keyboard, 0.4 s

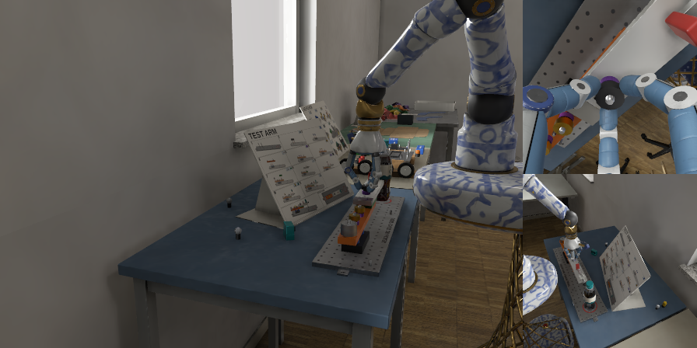R 278 312 1146, 0 100 -1, 98 0 -20, 23, tips 0 -18 147, 16 9 147, -19 9 147. Base. Camera 445, 0 24 97, 100 2 0

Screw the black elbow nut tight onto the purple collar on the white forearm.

> f1 q50 z6 thumb 0 -4 0 index 3 2 0 middle -3 2 -1
